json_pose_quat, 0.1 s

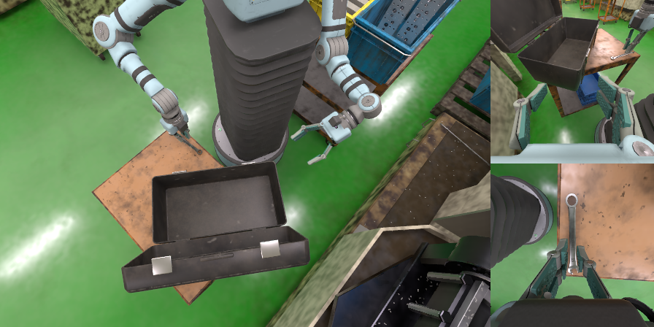R 188 -393 800, 0 0 -100, 47 -88 0, 16. L 460 -36 925, 6 -86 -51, -100 -6 0, 86. Camera 683 -351 1670, -32 15 -94, 39 92 1
{"right": {"position": [0.188, -0.393, 0.800], "rotation": [0.000, 0.971, 0.240, 0.000], "gripper": 0.016}, "left": {"position": [0.460, -0.036, 0.925], "rotation": [0.336, 0.633, -0.596, 0.362], "gripper": 0.086}}

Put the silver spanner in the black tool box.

{"right": {"position": [0.187, -0.394, 0.793], "rotation": [0.000, 0.970, 0.244, 0.000]}}
